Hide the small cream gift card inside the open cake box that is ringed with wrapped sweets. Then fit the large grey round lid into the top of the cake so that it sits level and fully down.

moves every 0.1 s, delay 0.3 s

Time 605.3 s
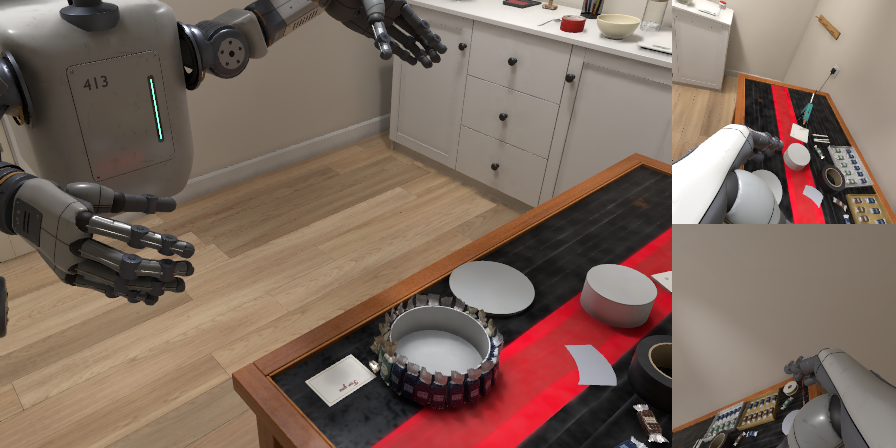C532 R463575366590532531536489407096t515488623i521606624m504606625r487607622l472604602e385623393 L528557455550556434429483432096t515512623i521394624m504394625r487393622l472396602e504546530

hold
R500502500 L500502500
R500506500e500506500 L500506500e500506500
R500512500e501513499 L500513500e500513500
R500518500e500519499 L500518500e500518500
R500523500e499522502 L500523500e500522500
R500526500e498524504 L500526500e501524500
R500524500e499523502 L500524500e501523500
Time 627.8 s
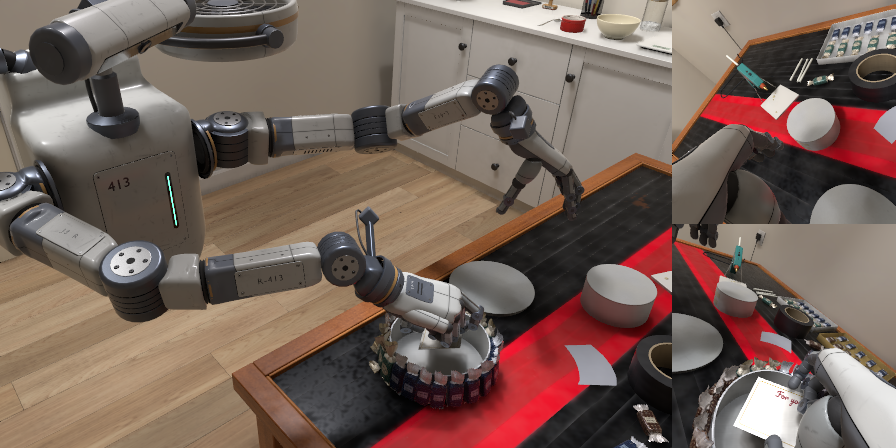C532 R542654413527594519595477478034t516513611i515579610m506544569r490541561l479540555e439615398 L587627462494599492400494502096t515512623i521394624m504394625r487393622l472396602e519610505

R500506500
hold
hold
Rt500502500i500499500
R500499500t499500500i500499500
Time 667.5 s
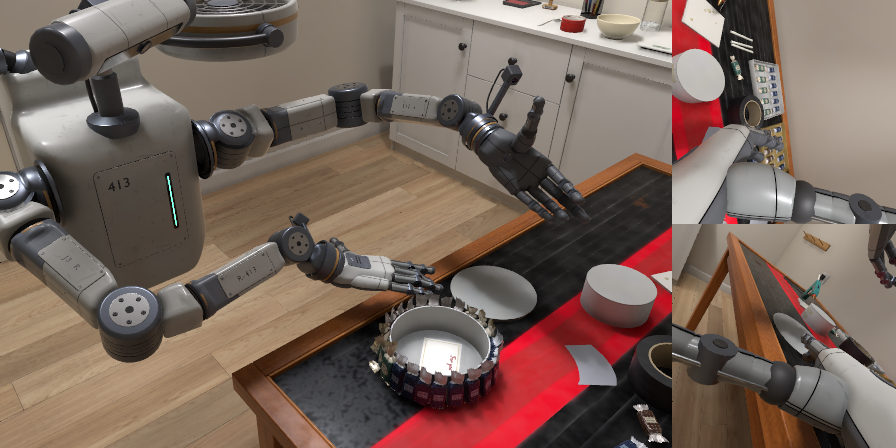C532 R522668448530595505594469515096t622501532i527646594m504638615r482644598l462624584e433632397 L578596437501478402422439513096t592524585i521395624m504363616r488393621l472396602e508607530

L524478524460495537500
L526483527461495536500
L529487529461495533500
L532492530462493531500
L534499532465491528500
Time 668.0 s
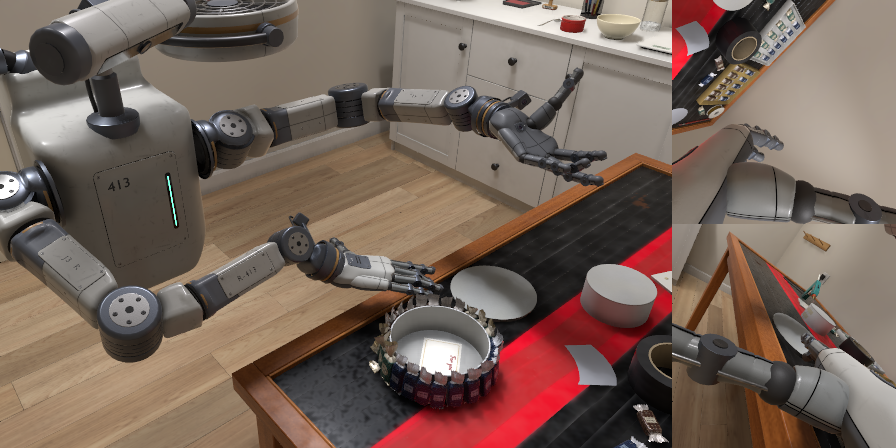C532 R522668448530595505594469515096t622501532i527646594m504638615r482644598l462624584e433632397 L590578448543431442467428561096t592524585i521395624m504363616r488393621l472396602e508607530

L534505532467489527500
L532514528470488526500
L529522523473489527500e506506487
L524529517475491527500e507507486
L519534510478494527500e506507487
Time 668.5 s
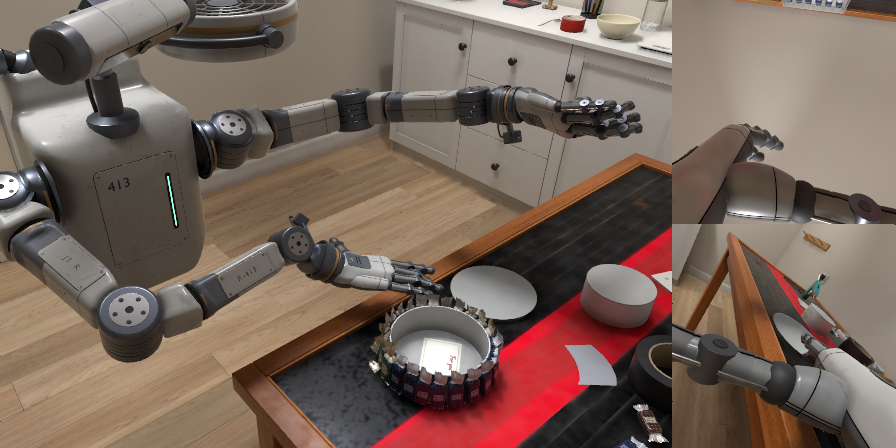C532 R522668448530595505594469515096t622501532i527646594m504638615r482644598l462624584e433632397 L609576467584446498485472595096t592524585i521395624m504363616r488393621l472396602e510609527

L513535504479496527500
L507535497481498527500
L502534491483499526500
L498531487485501524500
L495527484486503522500
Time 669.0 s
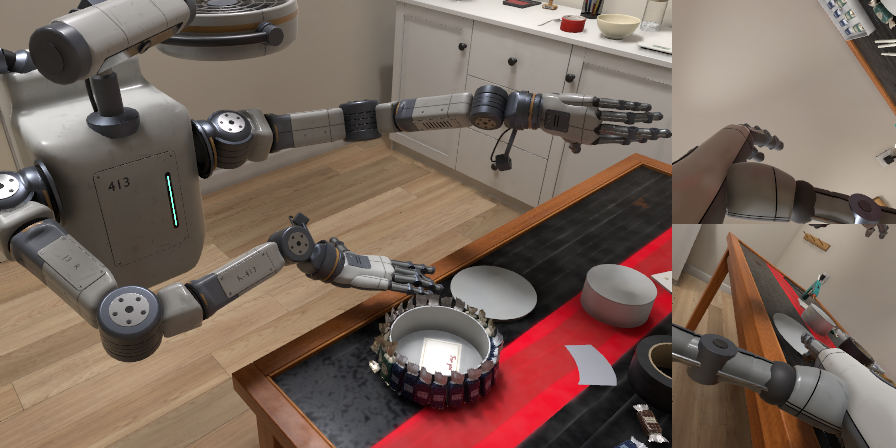C532 R522668448530595505594469515096t622501532i527646594m504638615r482644598l462624584e433632397 L621594476597499525475507597096t592524585i521395624m504363616r488393621l472396602e514612520

L492523482487504520500
L490520481489504518500
L489517481490504516500
L489513482491504514500
L489509484493505512500
